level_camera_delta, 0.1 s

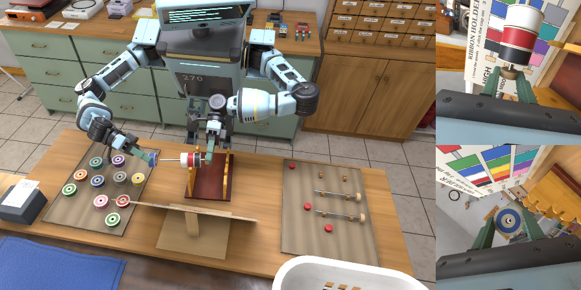R -236 750 635, 86 29 -42, 1 82 57, 50. L -33 749 637, -17 40 -90, -1 91 41, 30. Base. Camera 955, 0 73 68, 100 0 0

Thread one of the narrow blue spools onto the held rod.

R503500501500500500490 L497499500500500500470 B500500500
